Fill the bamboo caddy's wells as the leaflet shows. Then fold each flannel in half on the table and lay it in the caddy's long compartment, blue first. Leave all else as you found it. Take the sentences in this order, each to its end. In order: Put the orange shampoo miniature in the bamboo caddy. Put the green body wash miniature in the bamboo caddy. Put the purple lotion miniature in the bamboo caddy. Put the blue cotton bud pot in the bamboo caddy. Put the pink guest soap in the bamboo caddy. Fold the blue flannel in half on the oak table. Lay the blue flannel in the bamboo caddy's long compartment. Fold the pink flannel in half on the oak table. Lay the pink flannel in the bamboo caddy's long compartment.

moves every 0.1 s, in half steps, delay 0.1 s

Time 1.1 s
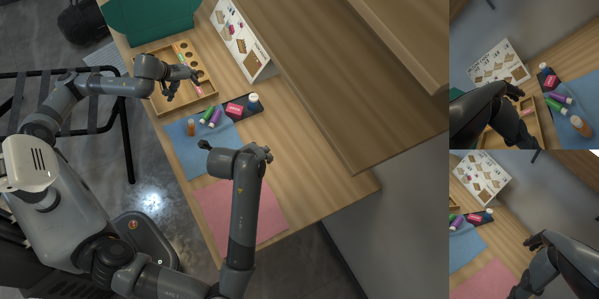C564 R519733353500600500576500564096t517487622i529606624m506607625r482607621e502724257 L466755435500600500423500436096t517513622i529394623m506393625r482393621e369751434

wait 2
Lr501511502
Lr504542495
Lr505563468
Lr504552450
Lr501524456
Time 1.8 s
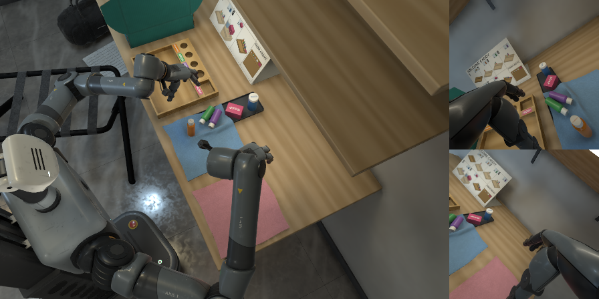C564 R519733353500600500576500564096t517487622i529606624m506607625r482607621e502724257 L466755435500600500423500436096t517513622i529394623m506393625r487449604e369751434

hold
Lr500501493
Lr500499495
B500500495
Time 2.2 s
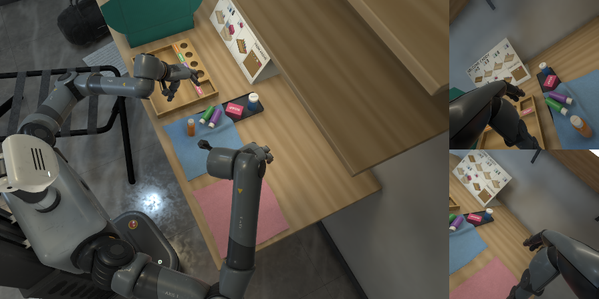C564 R519733353500600500576500564096t517487622i529606624m506607625r482607621e502724257 L466755435500600500423500436096t517513622i529394623m506393625r487461570e369751434

B500500481
R501500498 L501500498 B500500463
R502500494 B500500447
L504498495 B500500437
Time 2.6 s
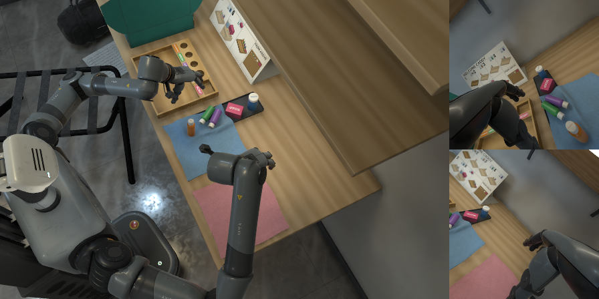C564 R522733344500600500581500559096t517487622i529606623m506607625r482607621e497724246 L475755428500600500419500442096t517513622i529394623m506393625r487460567e381751434

B500500435
B500500438
B500500448
B500500462
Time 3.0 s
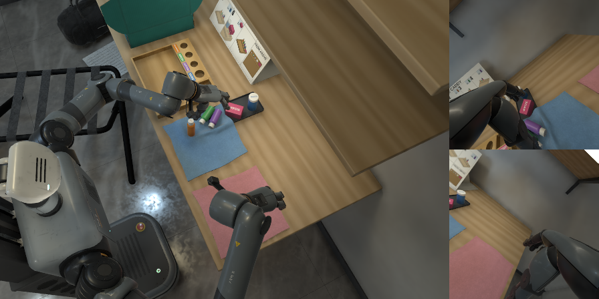C564 R526733316500600500591500542096t517487622i529606623m506607625r482607621e483724225 L496755408500600500409500458096t517513622i529394623m506393625r487460567e404751432

B500500479
hold
R499500506 L497500506
L498500504
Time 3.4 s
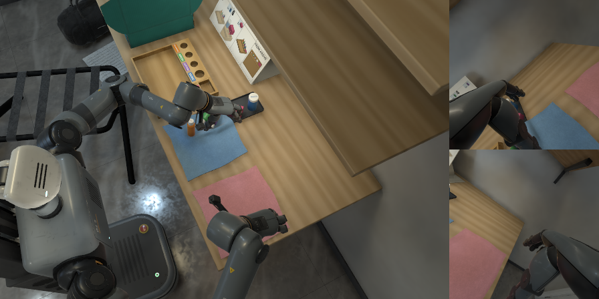C564 R526733308500600500593500537096t517487622i529606623m506607625r482607621e480724222 L502755401500600500407500463096t517513622i529394623m506393625r487460567e409751431

hold
hold
hold
hold
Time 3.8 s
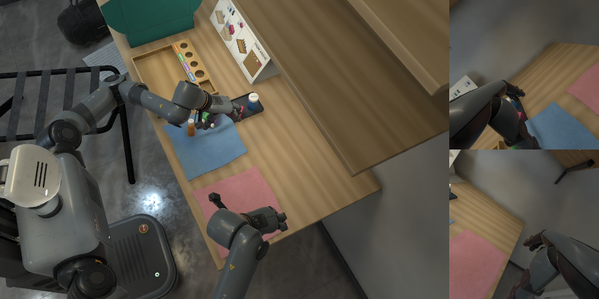C564 R526733309500600500593500537096t517487622i529606623m506607625r482607621e480724222 L501755402500600500407500463096t517513622i529394623m506393625r487460567e409751431

hold
L485506507500508500500t500495502i499505501m500506500
L467514513500518500500t500489502i499511501m500511500
L450520524500528500500t500489502i499511501m500512500
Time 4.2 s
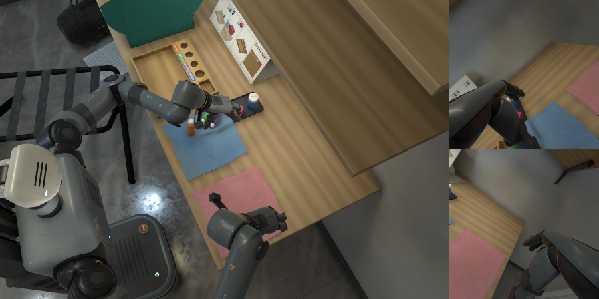C564 R526733308500600500593500537096t517487622i529606623m506607625r482607621e480724222 L499756403500600500405500467096t517510623i529398624m506396625r487460567e404752433

L439524529500534500500t500490500i499512500m500512500
L433528530500538500500t500494500i500499500m500501500
L433530530500538500500i500502500m500501500r500500499
L433530530500538500500i500502500m500502500r500501500
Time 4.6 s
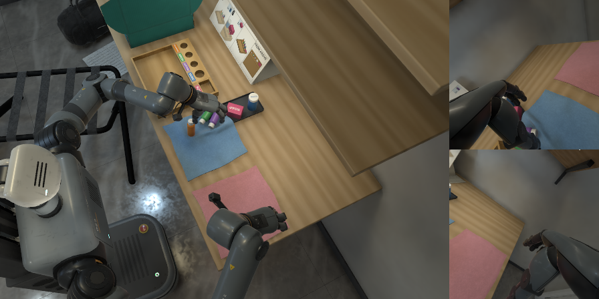C564 R526733309500600500593500537096t517487622i529606623m506607625r482607621e480724222 L486762408500600500400500493075t517498624i528407625m506407625r487460567e383755435

L437526529500534500500t500496500m500505500
L448522523500528500500i500504500m500505500r500500501
L464516517500520502500i500503500m500504500
L481508508500512502500t500497500r500499500
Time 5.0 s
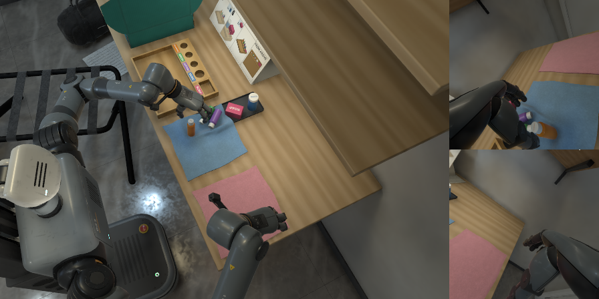C564 R526733309500600500593500537096t517487622i529606623m506607625r482607621e480724222 L473767413501600500402501518067t517495624i527411625m506411625r487460567e369757434

Lt500499500m500501500
Lt500497500i500501500m500502500
Lt499500500m500500499
L500502500498498502500t500499500i500502500m500503500
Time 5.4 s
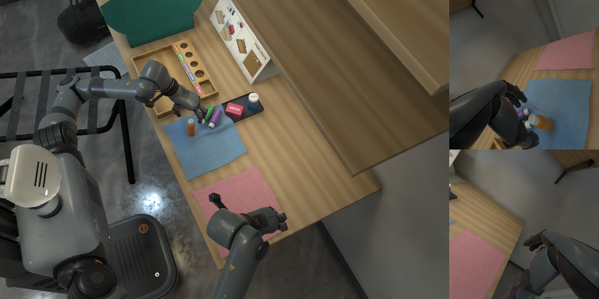C564 R526733309500600500593500537096t517487622i529606623m506607625r482607621e480724222 L472768414500600500402500521063t517493624i527413625m506414625r487459567e368757434

L502508502492500503500t500494500i499507500m500508500
L502518502486500505500t500489500i499511500m500512501
L500534498485500507500t500489500i499511500m500512500
L498548496487500507500t500490500i499512500m500512500
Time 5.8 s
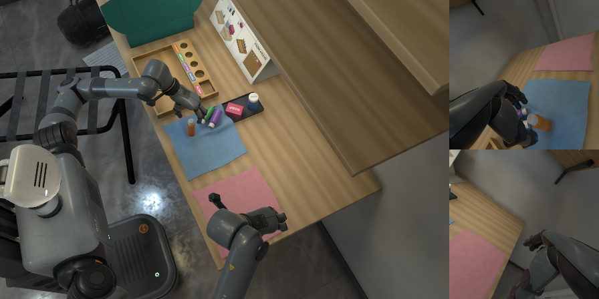C564 R526733309500600500593500537096t517487622i529606623m506607625r482607621e480724222 L472772414496600492402498521043t517484624i526423625m506425625r487459567e369759433

L498552496492500505500t500490500i499512500m500506500
L496546496496500502500t500490500i499506500m500505500
L498526496498500500500t500500499
L498508498t500496499i500504499m500506499r500500499
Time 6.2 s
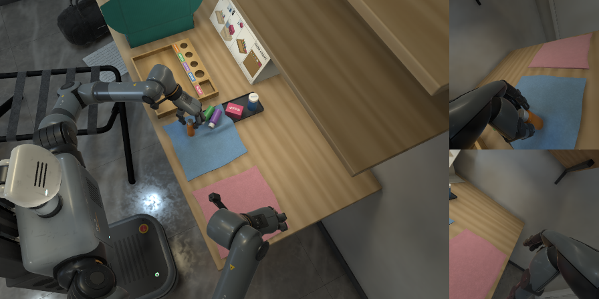C564 R526733309500600500593500537096t517487622i529606623m506607625r482607621e480724222 L471781413494599487402497521026t517475624i525433625m506432625r487459567e367763431

Lt500494498i500506498m500507498r500500497
Lt501491498
Lt501489498i500504499r500500497
Lm500505499r500500497
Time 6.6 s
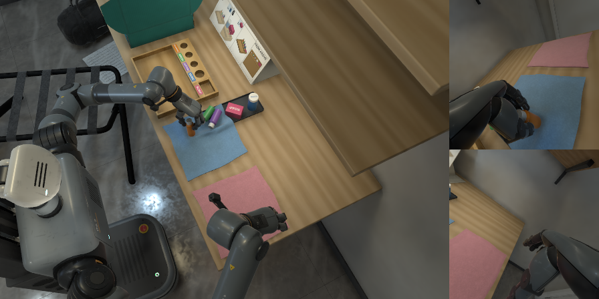C564 R526733309500600500593500537096t517487622i529606623m506607625r482607621e480724222 L471781413494599487402497521023t517475623i525436624m506434624r487459564e366763431

L500500500t500493499i500502500m500504499r500500497
Lt500494499i500503500r500500497
Lr500500497
hold
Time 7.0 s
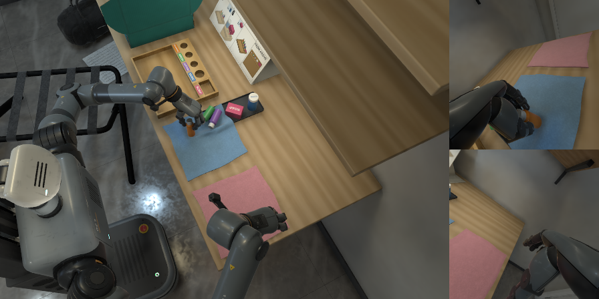C564 R526733309500600500593500537096t517487622i529606623m506607625r482607621e480724222 L471781413494599487402497521024t517475623i525435625m506434625r487459560e367763431

L500496500
L500476502t500495499r500499499
L499456508500498500500i500502499
L495454536500490500500
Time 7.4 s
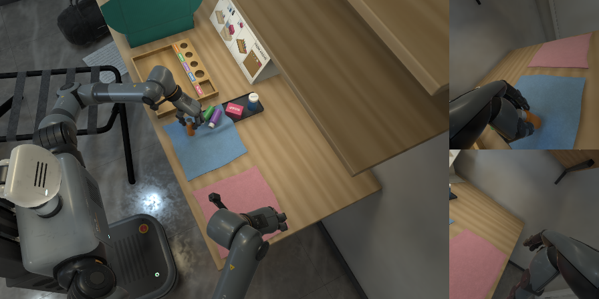C564 R526733309500600500593500537096t517487622i529606623m506607625r482607621e480724222 L471778413494599487402497521024t517475624i525435625m506434625r487459558e368761432

L490460567502482500500m500504499
L486476591502478500500
L485492601504476500500t500494499
L487500605504474502500i500503499
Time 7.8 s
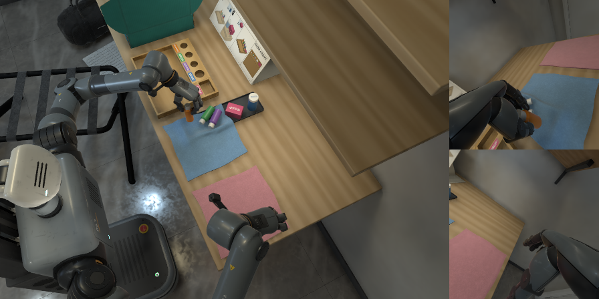C564 R526733309500600500593500537096t517487622i529606623m506607625r482607621e480724222 L469771429496599488400497507024t517475624i525435624m506434625r487458558e365758433

L487500605506474503500t501492498m500505498r500499499
L485498603506474501500t501493498
L485498603506474501500t501492498
L487498603504474500500t501491498i500504499m500506498
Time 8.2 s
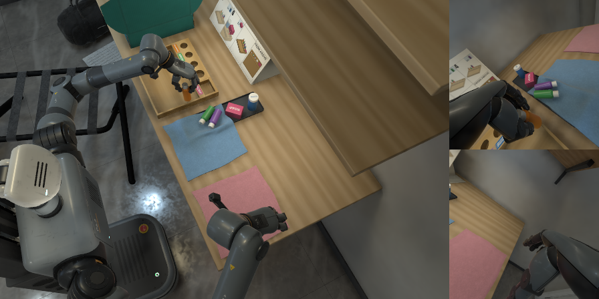C564 R526733309500600500593500537096t517487622i529606623m506607625r482607621e480724222 L466770455498600491401496485023t517475623i525436624m506434625r486457557e364756433

L487500603504472500500t500490498r500500499
L487500603506472501500
L487498603506474501500
L487498601506474501500
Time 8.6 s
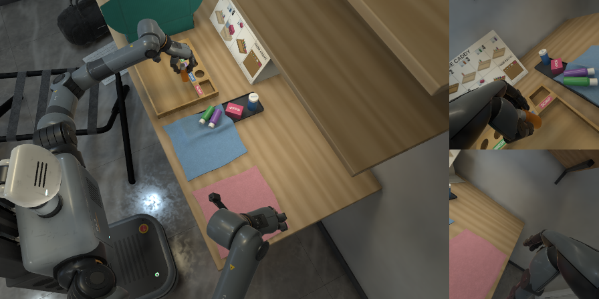C564 R526733309500600500593500537096t517487622i529606623m506607625r482607621e480724222 L464770475499600493406497467023t517475623i525436624m506434625r486457556e366752435

L489498601506474501500
L489500601506474501500
L489500599506474501500
L491502598506476501500
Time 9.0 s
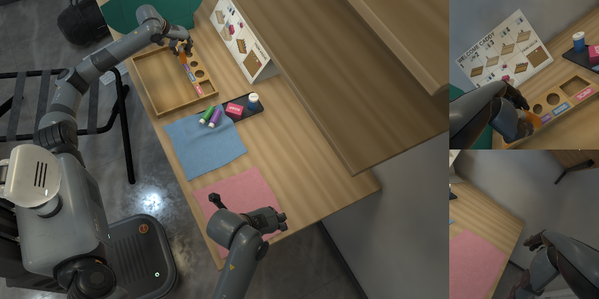C564 R526733309500600500593500537096t517487622i529606623m506607625r482607621e480724222 L461769498500600496414498449023t517475623i525436624m506434625r486457556e373748438

L492506590506476501500
L494512568506482501500
L496516546504488500500
L498512524
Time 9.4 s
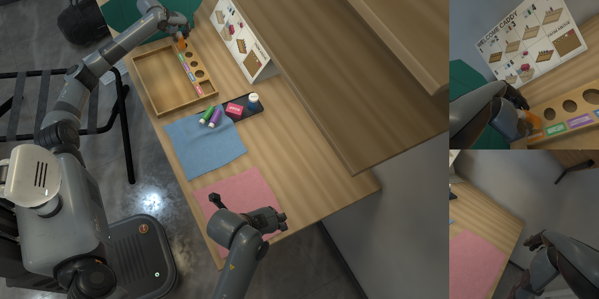C564 R526733309500600500593500537096t517487622i529606623m506607625r482607621e480724222 L459771516500600499423499436023t517475623i525436624m506434625r486457556e381746439

hold
Lt501492499i500503500
Lt501494499i500502500m500505498
L502498498
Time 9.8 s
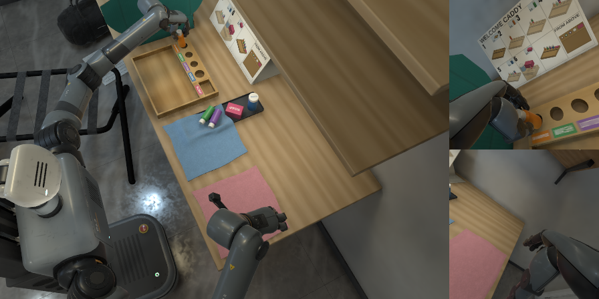C564 R526733309500600500593500537096t517487622i529606623m506607625r482607621e480724222 L459772518500600500424500435023t517475623i525436625m506434625r486457556e381746439

L508500501500500504500
L512498501499500508500t500494499r500500501
L512498501499500510500
L512500501499500510500
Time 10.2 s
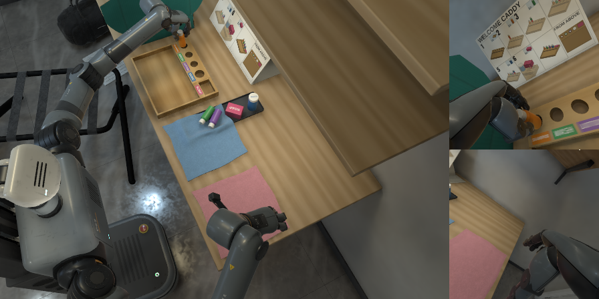C564 R526733309500600500593500537096t517487622i529606623m506607625r482607621e480724222 L460772518496600499424496435024t517475623i525436625m506434625r486457557e386744439

L508508505t500494499
L503518508r500500501
L501530506
L500536500
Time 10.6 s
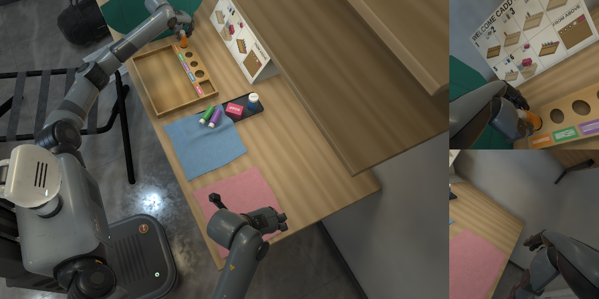C564 R526733309500600500593500537096t517487622i529606623m506607625r482607621e480724222 L461776520493600499424494435024t517475624i525436625m506434625r486457558e389744439

L498524498
hold
L500498500
hold
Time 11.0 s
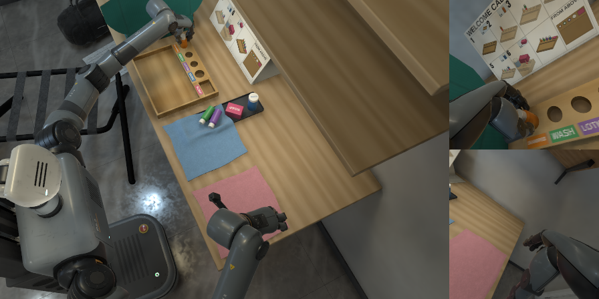C564 R526733309500600500593500537096t517487622i529606623m506607625r482607621e480724222 L461779519493600499424494435024t517475624i525436625m506434625r486457558e389746438

Lt500496499i500501500m500503499
L500502500t500499500m500501500
Lt500501500i500499500m500499500
Lt500501500m500499500
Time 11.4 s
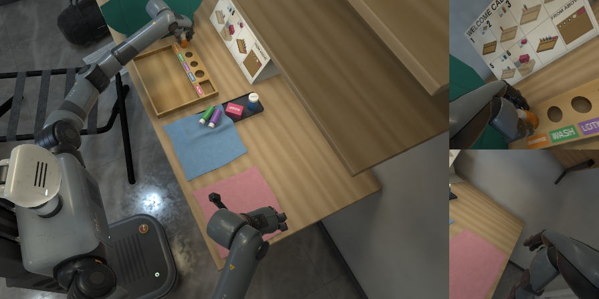C564 R526733309500600500593500537096t517487622i529606623m506607625r482607621e480724222 L461779519493600499424494435025t517476624i525436625m506434625r486457558e389746438

Lt500502500i500498500m500498500
Lt500502500i500497500m500497500
L500496500t500505500i501492500m500494500r500501501
L500478500t500510500i501487500m500489500r500501504
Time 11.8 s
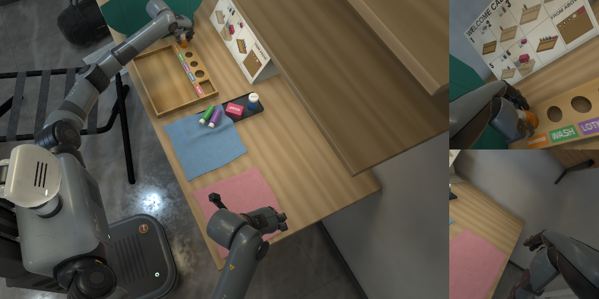C564 R526733309500600500593500537096t517487622i529606623m506607625r482607621e480724222 L461779519493600499424494435030t517478624i525433625m506431625r486457558e389746438

L500458498t500514500i502484500m500485500r500502506
L501438488500500496500t500512500i501486500m500486500r500501506
L504430478501500494500r500501504
L505446470501500492500r500500503
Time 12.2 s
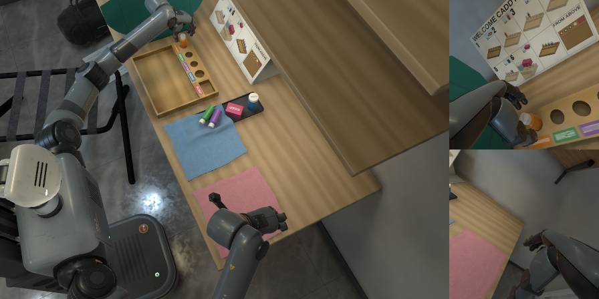C564 R526733309500600500593500537096t517487622i529606623m506607625r482607621e480724222 L462769518495600499424495435061t517492624i527415625m506415625r487459565e387743439

L505468466501500490500
L502488478501500492500r500500501
L501496492
hold
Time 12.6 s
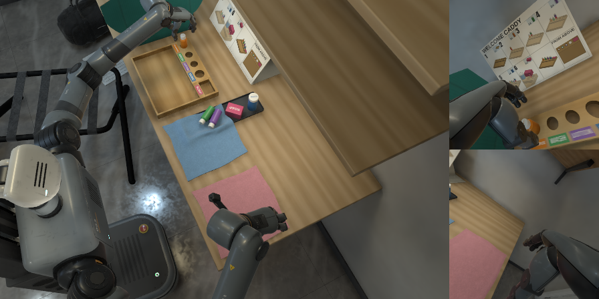C564 R526733309500600500593500537096t517487622i529606623m506607625r482607621e480724222 L463763512500600500424500435064t517494624i527413625m506413625r487460567e382744439

L500500500
hold
hold
hold
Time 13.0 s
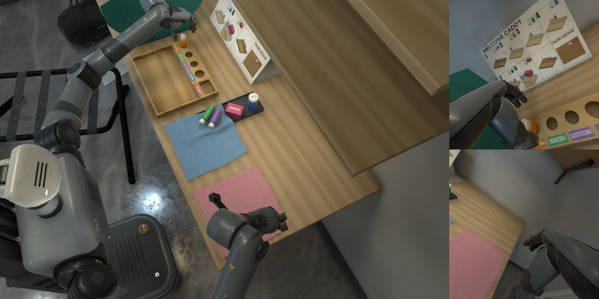C564 R526733309500600500593500537096t517487622i529606623m506607625r482607621e480724222 L463763512500600500424500435065t517494624i527413625m506413625r487460567e382744439

L500500502
hold
hold
hold
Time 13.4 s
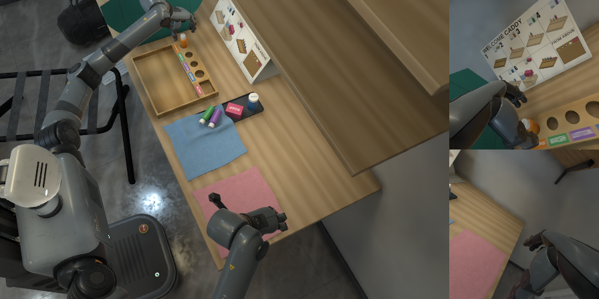C564 R526733309500600500593500537096t517487622i529606623m506607625r482607621e480724222 L463763512500600500424500435065t517494624i527413625m506413625r487460567e382744439

Li500499500m500501499
Lt500504500i500494500m500512496
Lt500511500i501489501m500530482
Lt500516499i501485499m500537465
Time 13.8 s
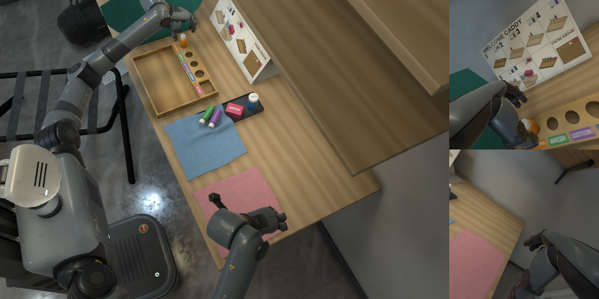C564 R526733309500600500593500537096t517487622i529606623m506607625r482607621e480724222 L463763512500600500424500435065t517498624i528406625m506427619r487460567e382744439

Lt500515498i501490499m500528462
Li501493498m500514473
hold
Lm500502493
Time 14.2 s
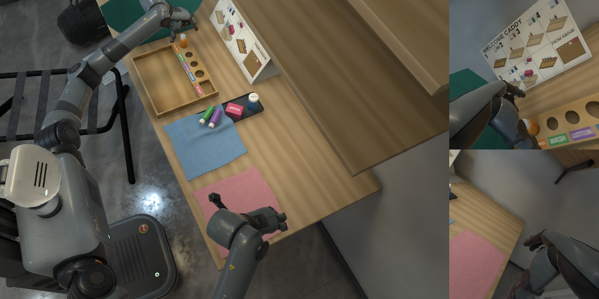C564 R526733309500600500593500537096t517487622i529606623m506607625r482607621e480724222 L463763512500600500424500435070t517512622i529396624m506456581r487460567e382744439

Lm500500495
L501502488500504500500t500495502i499505501
L507504466500510500500t500489502i499510501
L511506441500520500500t500489502i499510500e470510497
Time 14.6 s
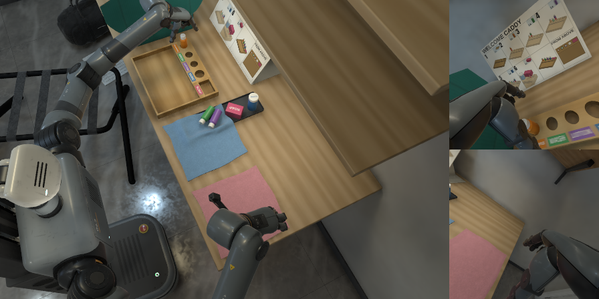C564 R526733309500600500593500537096t517487622i529606623m506607625r482607621e480724222 L463763510500600500422500437065t517511623i528401626m506456576r487460567e380745439

L517510419500528500500t500490501i499507499
L520512405500532500500t500489500i499507499
L523514398498534500500i499510500
L523514396498536500500t500491500i499510500
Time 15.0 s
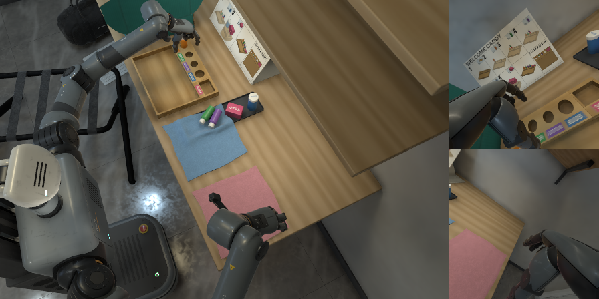C564 R526733309500600500593500537096t517487622i529606623m506607625r482607621e480724222 L468766489500600501409500458043t517495624i527414625m506456575r487460567e373749437

L525514398498536500500t500490500i499511500
L525514398498536500500t500491500i499511500
L525514398498536500500t500492500i499505500
L525514396500536500500t500493500i499506500
